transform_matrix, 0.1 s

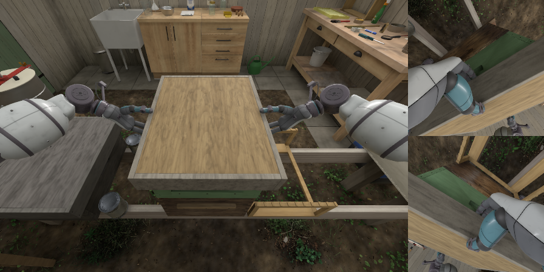R 704 -242 954, 1 100 -1, 1 -1 -100, 78, tips 22 12 153, 30 110 155, 5 111 154. L 707 222 953, -1 -100 0, -1 0 100, 78, tips 20 -12 153, 29 -110 155, 6 -111 154. Base. Head 0 49. Camera 206 0 1419, 66 0 -75, 0 -100 0
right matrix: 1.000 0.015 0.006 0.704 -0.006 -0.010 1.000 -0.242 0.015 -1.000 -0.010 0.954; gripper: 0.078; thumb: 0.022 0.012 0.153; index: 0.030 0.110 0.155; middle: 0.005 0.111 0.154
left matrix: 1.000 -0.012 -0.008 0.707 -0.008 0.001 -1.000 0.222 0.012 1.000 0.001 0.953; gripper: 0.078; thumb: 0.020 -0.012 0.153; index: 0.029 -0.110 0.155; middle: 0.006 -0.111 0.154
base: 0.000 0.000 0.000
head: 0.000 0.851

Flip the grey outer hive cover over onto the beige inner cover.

right matrix: 1.000 0.016 0.007 0.703 -0.007 -0.008 1.000 -0.239 0.016 -1.000 -0.008 0.934; gripper: 0.064; thumb: 0.025 0.048 0.147; index: 0.029 0.079 0.152; middle: 0.006 0.092 0.152
left matrix: 1.000 -0.019 -0.006 0.705 -0.006 0.007 -1.000 0.220 0.019 1.000 0.007 0.934; gripper: 0.064; thumb: 0.020 -0.047 0.148; index: 0.029 -0.081 0.152; middle: 0.006 -0.091 0.152
